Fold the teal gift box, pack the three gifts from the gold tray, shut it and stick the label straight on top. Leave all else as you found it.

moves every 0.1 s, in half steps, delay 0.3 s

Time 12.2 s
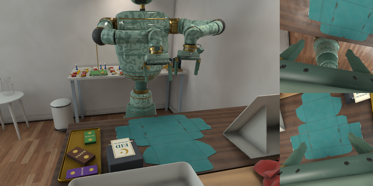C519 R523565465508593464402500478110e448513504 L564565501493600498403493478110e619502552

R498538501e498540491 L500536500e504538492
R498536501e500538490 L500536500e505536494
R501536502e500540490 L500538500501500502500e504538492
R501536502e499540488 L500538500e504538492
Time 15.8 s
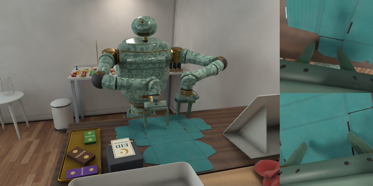C519 R523625465508593464402500478107e446567490 L565625500493600498403493477058e626555542

L500500503
hold
hold
hold
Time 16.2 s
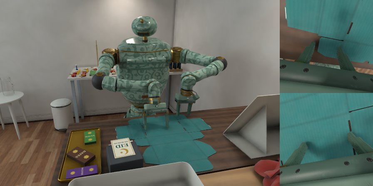C519 R522627465508593464402500478107e446568491 L565625500493600499403493478058e626555542

R500502500
R500508500
R498512501
R498514501
R498518501
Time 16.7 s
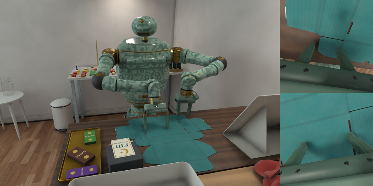C519 R522628465508593464402500478107e446569491 L565625500493600499403493477058e626555542

R498522501
R498526501
R498528501
L500500497
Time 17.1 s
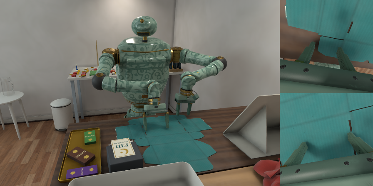C519 R522628465509592463402500478107e446569491 L564625501493600498403493477058e626555542

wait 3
R498530501 L500502497
L500506500
L500510500
L500510497
L500510497
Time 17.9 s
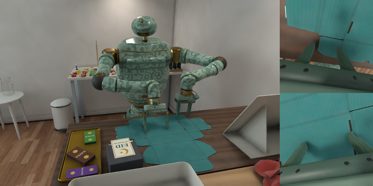C519 R522628465509592462402500478107e446570491 L564625501493600498403493478058e626556542

L499510498
L499512498
L500512497
L500510497
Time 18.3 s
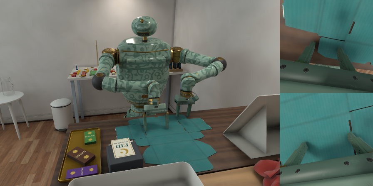C519 R522628465509592462402500478107e446570491 L564628501493600498403493477058e625557542

L500502497
hold
hold
hold
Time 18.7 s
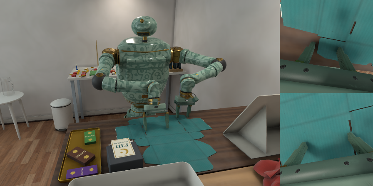C519 R522628465509592462402500478107e446570491 L564629501494600499403494477058e625557541

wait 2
L494502495
L485502494
L482502493
L485502494
L488500494
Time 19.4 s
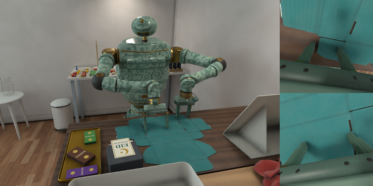C519 R522628465509592462402500478107e446570491 L563628501494600499403493477058e624558540

hold
L491496494
L491490494499500506500
L491482494497500510500
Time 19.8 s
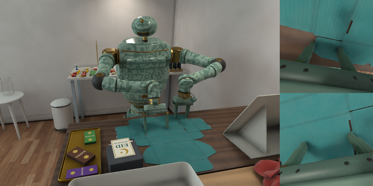C519 R522628465509592462402500478107e446570491 L562629501495600499403495477060e623557539

L488476494496500515500
L485472494496500521500
L482468493494500525500
L478466494493500530500
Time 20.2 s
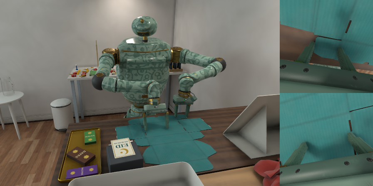C519 R522628465509592462402500478107e446570491 L562626500492600498403492477060e625556541

L474464492494502535500
L468466491493502538500
L468472491493500538500
L477488492495500526500
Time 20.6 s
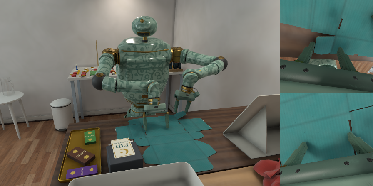C519 R522628465509592462402500478107e446570491 L560618500475597494406475478059e630556547

hold
hold
hold
L476502491498500514500
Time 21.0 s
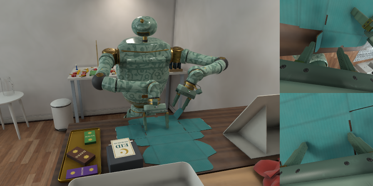C519 R522628465509592462402500478107e446570491 L556612499457590490412456480058e633558552

L456498488495500524500
L444510485495500524500
L438526484496500521500
R498532501504502502500 L440544483497500522500
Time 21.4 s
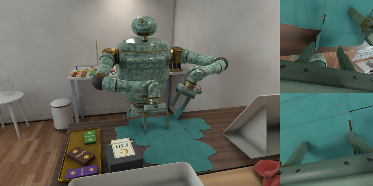C519 R522628465509592462402500478107e446570491 L553610498453587489415451480058e632559552

R498532501 L445536484495500526500
R498530501 L460530490494500525500
L474530492494500522500
L486522495
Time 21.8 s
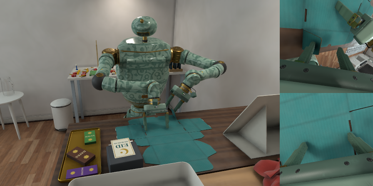C519 R522628465509592462402500478107e446570491 L541615495440579487423439482058e628567548

L498508497
L512490499501498492500
L527478502504498482500
L548472507507500470500
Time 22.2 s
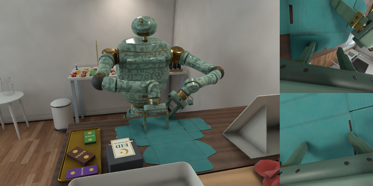C519 R522628465509592462402500478107e446570491 L536619494431571484431430484058e627573550

L568470507508500461500
L578476487510500463500
L578486461509500466500
L570498437509500468500
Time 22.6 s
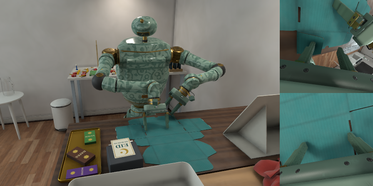C519 R522628465509592462402500478107e446570491 L544614496444582486420442481058e630563549

L563506420507500470500
L554518412507500472500
L549528408507500472500
L546534408505500474500
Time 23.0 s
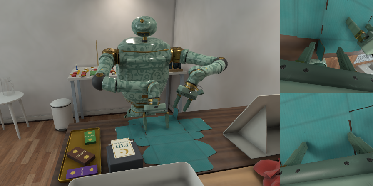C519 R522628465509592462402500478107e446570491 L559611487466593491409465478058e626555542

L542536413505500476500
L534538422504500482500
L524540432502500486500
L514534449500500490500
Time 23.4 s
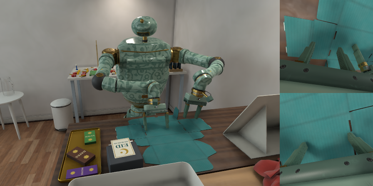C519 R522628465509592462402500478107e446570491 L570617468484599497404483477058e613555530

L508526467
L504516482
hold
hold
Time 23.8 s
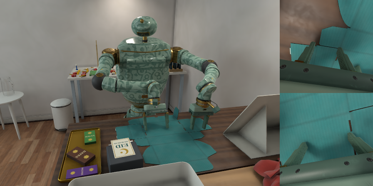C519 R522628465509592462402500478107e446570491 L575624456492600499403492477058e602559523

hold
hold
hold
L501504494
hold
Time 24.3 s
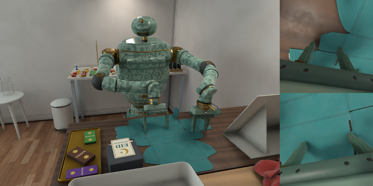C519 R522628465509592462402500478107e446570491 L575625455493600498403493477058e601559523

L499504496
hold
hold
hold
L500504497
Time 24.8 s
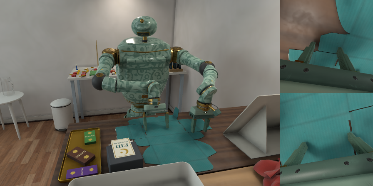C519 R522628465509592462402500478107e446570491 L575626454493600498403493477058e601559523

L500506493
L497508492
L498512494
L500514497
L500512497
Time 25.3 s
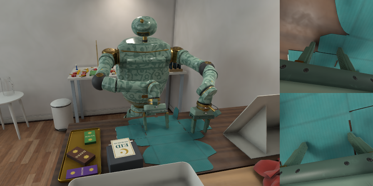C519 R522628465509592462402500478107e446570491 L575626454493600498403493477058e599560522

L500512497
L500514497
L502514499
L502502499
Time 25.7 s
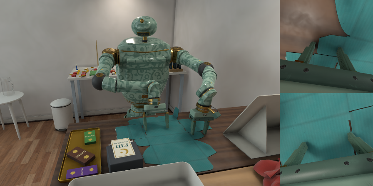C519 R522628465509592462402500478107e446570491 L575629453493600498403493477058e599561522

hold
hold
hold
hold
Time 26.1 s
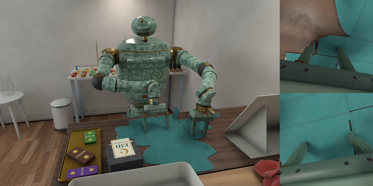C519 R522628465509592462402500478107e446570491 L575629453493600498403493477058e599561522

hold
L492502496
L484502495
L482502493
L488502494
L488502494
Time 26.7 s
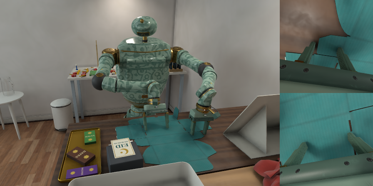C519 R522628465509592462402500478107e446570491 L573629453493600498403492477058e598561522

L488500494
L489496496
L489492496
L488486497499502508500
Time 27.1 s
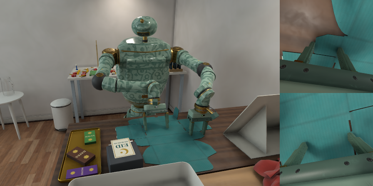C519 R522628465509592462402500478107e446570491 L573629453494600499403494477059e596561521

L486478495496502515500
L484472495496500521500
L481468494496500525500
L476466495494502529500
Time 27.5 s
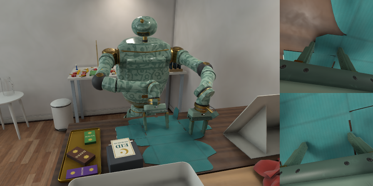C519 R522628465509592462402500478107e446570491 L573626453492600498403492478059e598560522

L472466493494502535500
L467468492492500539500
L467472492493500538500
L475488494496500525500
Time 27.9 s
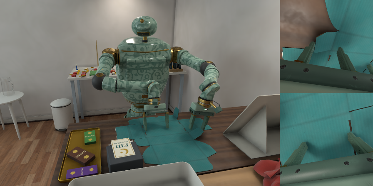C519 R522628465509592462402500478107e446570491 L570618452476597494406475478059e604559524

L486502495498500511500
hold
hold
L476506495498500514500
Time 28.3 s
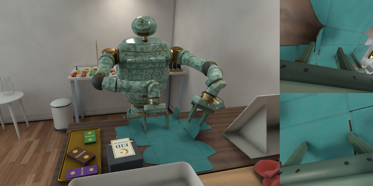C519 R522628465509592462402500478107e446570491 L566612451457590490412456480058e607560526

L457500490497500522500
L443512488497502522500
L438528487497502520500
L442546486497500522500
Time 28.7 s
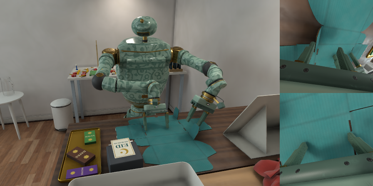C519 R522628465509592462402500478107e446570491 L564610451453587488415451480058e607561526

L448536484495500526500
L462530489495500524500
L471530492494500519500
L486520495497498512500
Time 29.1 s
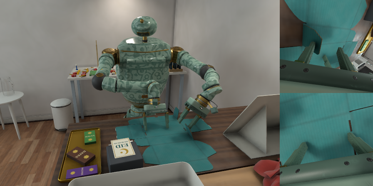C519 R522628465509592462402500478107e446570491 L551615448440579486423438482058e601569525

hold
L510492500502500493500
L522482503504500482500
L545472506507500472500e525450496
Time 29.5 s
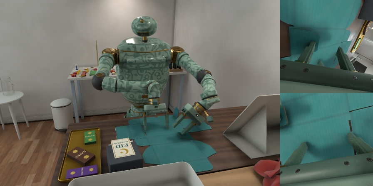C519 R522628465509592462402500478107e446570491 L547619447431571484431429484058e599573526

L562470513508500464500
L566476531508500464500
L560486550508500467504
L552494566507500470500
